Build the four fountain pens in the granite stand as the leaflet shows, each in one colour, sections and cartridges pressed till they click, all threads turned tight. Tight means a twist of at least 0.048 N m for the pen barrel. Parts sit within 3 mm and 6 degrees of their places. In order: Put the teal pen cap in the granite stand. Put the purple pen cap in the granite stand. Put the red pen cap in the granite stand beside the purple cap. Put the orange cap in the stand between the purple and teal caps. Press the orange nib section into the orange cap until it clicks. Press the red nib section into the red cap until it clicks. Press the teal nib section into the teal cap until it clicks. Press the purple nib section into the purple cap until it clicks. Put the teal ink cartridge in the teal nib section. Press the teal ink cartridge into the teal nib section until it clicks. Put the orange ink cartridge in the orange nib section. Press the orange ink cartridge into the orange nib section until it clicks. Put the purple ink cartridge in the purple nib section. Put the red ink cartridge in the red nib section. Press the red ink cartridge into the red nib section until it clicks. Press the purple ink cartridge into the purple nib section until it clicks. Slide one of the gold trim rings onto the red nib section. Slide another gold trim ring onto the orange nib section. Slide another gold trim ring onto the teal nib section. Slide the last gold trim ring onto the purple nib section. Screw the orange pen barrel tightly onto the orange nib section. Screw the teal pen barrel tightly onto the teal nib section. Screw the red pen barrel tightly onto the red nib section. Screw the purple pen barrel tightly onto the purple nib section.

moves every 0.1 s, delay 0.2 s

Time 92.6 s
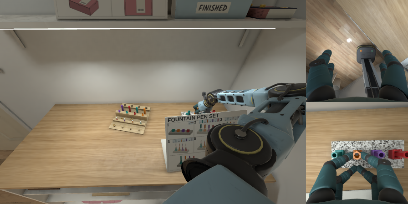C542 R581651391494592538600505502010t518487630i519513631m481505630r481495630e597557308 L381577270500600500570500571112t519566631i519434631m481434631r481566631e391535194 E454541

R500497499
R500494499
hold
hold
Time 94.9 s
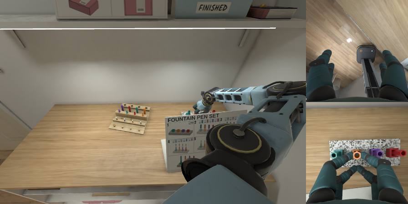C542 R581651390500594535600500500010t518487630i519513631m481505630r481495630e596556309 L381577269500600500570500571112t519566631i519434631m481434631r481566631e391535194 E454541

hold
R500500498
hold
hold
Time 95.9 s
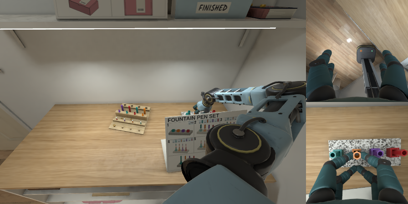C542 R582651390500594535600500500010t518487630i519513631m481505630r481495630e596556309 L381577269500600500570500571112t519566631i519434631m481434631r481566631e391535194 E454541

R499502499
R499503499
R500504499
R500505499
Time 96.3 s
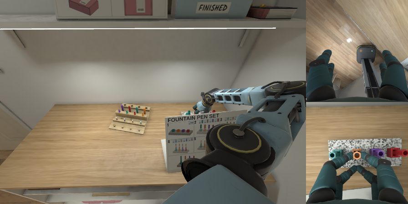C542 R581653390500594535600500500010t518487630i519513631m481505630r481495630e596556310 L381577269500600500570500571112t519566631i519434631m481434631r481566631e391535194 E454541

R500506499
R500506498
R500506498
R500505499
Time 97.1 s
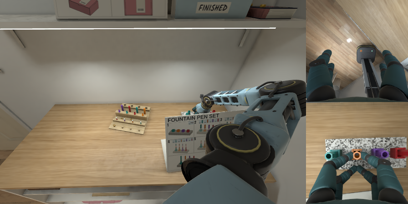C542 R582657390500594535600500501010t518487630i519513631m481505630r481495630e594557312 L381577269500600500570500571112t519566631i519434631m481434631r481566631e391535194 E454541

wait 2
Rt500510496i499484493m500487493r500512493
Rt500503499i500494498m500496498r500504498
Rt500499500i500501500m500501500r500499500
Rt500497500i500503500m500503500r500497500
Rt500495500i500505500m500505500r500495500
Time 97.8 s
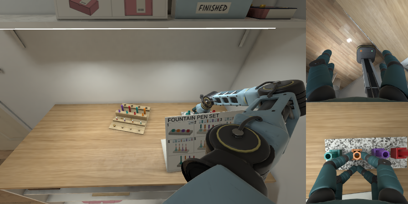C542 R582657391500594535600500500012t518486631i519514631m481506630r481493630e594557313 L381577270500600500570500571112t519566631i519434631m481434631r481566631e391535195 E454541

Rt500490500i500509499m500513500r500487500
Rt500492501i500506500m500513501r500488501
R500498498t500497501r500490501
Rt500501500
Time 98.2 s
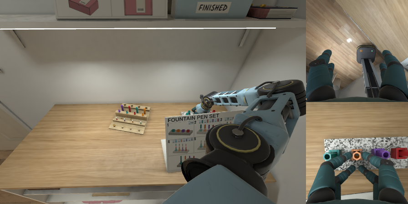C542 R582657390500594535600500500029t518477631i519522631m481518631r481482631e594557313 L381577269500600500570500571112t519566631i519434631m481434631r481566631e391535194 E454541

hold
Ri500499500
Rm500501500
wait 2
R500485499t500502500i500496499m500496499r500503499
R497472499t500506498i500490497m500490497r500510497
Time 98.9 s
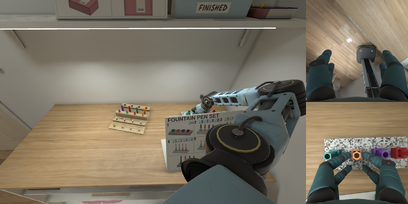C542 R582657390500594535600500500027t518479631i519521631m481521631r481479631e594557313 L381577269500600500570500571112t519566631i519434631m481434631r481566631e391535194 E454541

R486462498498500500500t500502500i500496499m500496499r500504499
R471462497497500500500t500506498i500490497m500490497r500510497
R452473497495500500500t500501500i500499500m500499500r500501500e496502507
R437486497493500500500t500499501i500504502m500504502r500496502e487507519
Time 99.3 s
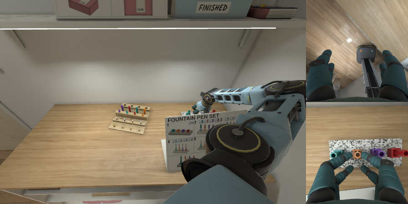C542 R579648390500594534600500500017t518482630i519515630m481515630r481485630e596555309 L381577269500600500570500571112t519566631i519434631m481434631r481566631e391535194 E454541

R427496498492500500500i500506502m500506502e479511529
R425500498492500500500
R424500497492500500500
R425500496492500500500r500499500
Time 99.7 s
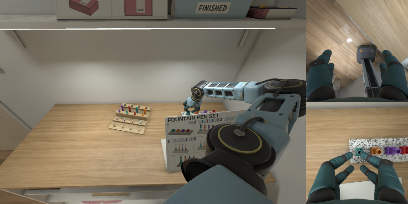C542 R554644390500597525600499500020t518482631i519517631m481517631r481483631e591558317 L381577269500600500570500571112t519566631i519434631m481434631r481566631e391535194 E454541

R425499496492500500500
R425500496492500501500
R424500496493500501500
R424500496493500501500
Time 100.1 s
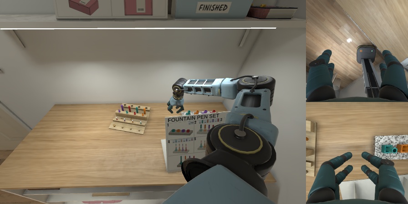C542 R532644389501599516600499500021t518482631i519518631m481518631r481482631e578562329 L381577269500600500570500571112t519566631i519434631m481434631r481566631e391535194 E454541

R425500497493500500500
R426500497492500500500e434509521
R428503497493500501500
R434507497494500501500
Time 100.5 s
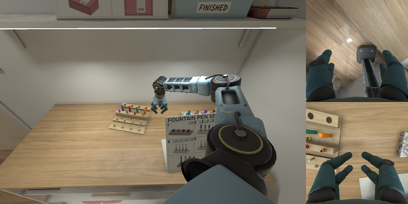C542 R505645388501600507600499500021t518482631i519518631m481518631r481482631e558566338 L382577269500600500570500571112t519566631i519434631m481434631r481566631e391535194 E454541

R454517497
R475523497498500500500
R492520498
hold
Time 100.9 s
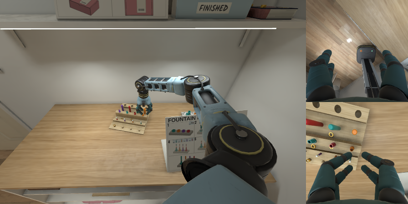C542 R485649387500600499600500500021t518482631i519518631m481518631r481482631e540570340 L382578269500600500570500571112t519566631i519434631m481434631r481566631e392535194 E454541

hold
hold
hold
hold
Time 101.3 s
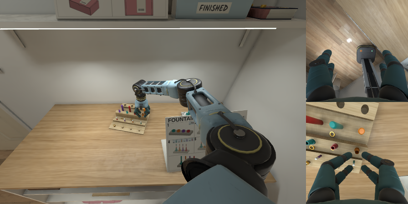C542 R484653387500600499600500500021t518482631i519518631m481518631r481482631e538572340 L382577269500600500570500571112t519566631i519434631m481434631r481566631e391535194 E454541

hold
hold
R502499499
hold
R501499499
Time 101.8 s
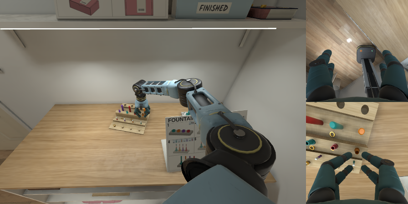C542 R484653387500600499600500500021t518482631i519518631m481518631r481482631e538572340 L382577269500600500570500571112t519566631i519434631m481434631r481566631e391535194 E454541

hold
hold
R500508499
R500517499t500505500i500495500m500495500r500505500
R500516499
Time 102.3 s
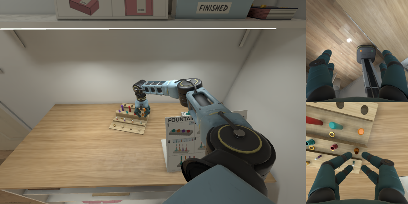C542 R484654388500600499600500500021t518482631i519518631m481518631r481482631e538572340 L382577269500600500570500571112t519566631i519434631m481434631r481566631e391535194 E454541

Rt500505500r500505500
R500502499t500505500i500495500m500495500r500505500
Rt500505500i500495500m500495500r500505500
Rt500505500i500495500r500505500
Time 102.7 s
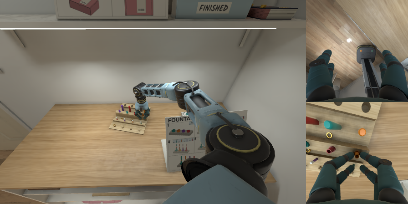C542 R484658388500600499600500500010t518487631i519513631m481513631r481487631e536574339 L382578269500600500570500571112t519566631i519434631m481434631r481566631e392535194 E454541

Rt501500500i500501500m500495500r500505500
Ri500500499m500495500r500505500
Ri500500499m500495500r500505500
Rt500504499i500495499m500498499r500502499
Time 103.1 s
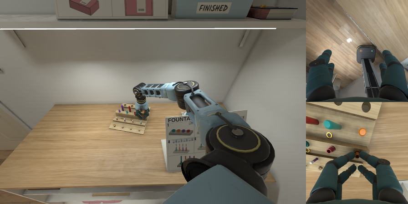C542 R484658388500600499600500500009t519488632i519513632m481508631r481492631e536574339 L382577269500600500570500571112t519566631i519434631m481434631r481566631e391535194 E454541

Rt500507498i500490497m500494497r500507497
Rt500510496i500486495m500490494r500510494
hold
Rr500510495
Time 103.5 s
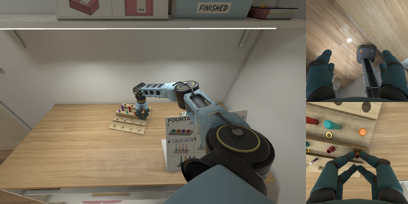C542 R484658388500600499600500500006t519490631i519512631m481506631r481494631e536574339 L382577269500600500570500571112t519566631i519434631m481434631r481566631e391535194 E454541

hold
Rm500491496
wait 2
R501486498
R501472498
R503459499
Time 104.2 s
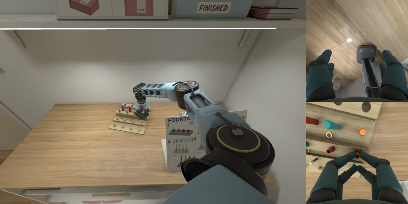C542 R484658388500600499600500500005t519491631i519512631m481506630r481494630e536574339 L382577269500600500570500571112t519566631i519434631m481434631r481566631e391535194 E454541

R507455499
R522459500
R540466500
R557478501
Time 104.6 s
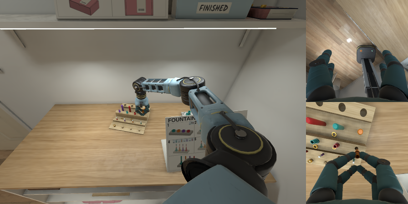C542 R485644388500600500600500500005t519491631i519512631m481506630r481494630e544567340 L382577269500600500570500571112t519566631i519434631m481434631r481566631e392535194 E454541

R568487501
R572493501
R573495501
R573495501
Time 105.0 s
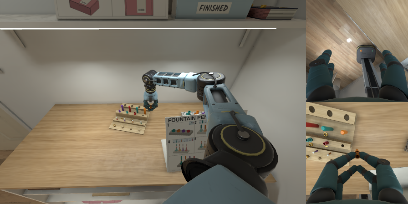C542 R504637388500600500600500500005t519491631i519512631m481506630r481494630e562563337 L382577269500600500570500571112t519566631i519434631m481434631r481566631e391535194 E454541

R573495501
R572494501
R572494501
R573495501
